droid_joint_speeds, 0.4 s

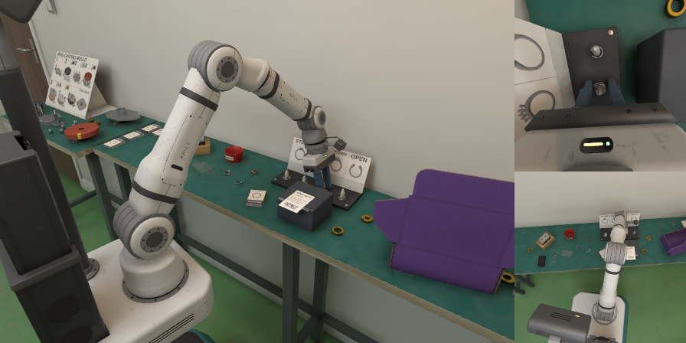R joints 3 30 100 -21 49 -89, 609 -86 830, 4 -27 -96, -99 -16 0, 30. Torso joints 352. Base. Camera -162 -684 1442, 56 67 -50, 76 -65 -3

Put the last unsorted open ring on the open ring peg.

[0.00, -0.01, 0.01, 0.00, 0.00, 0.00, 0.65, 0.011, 0.000, 0.000, 0.000]
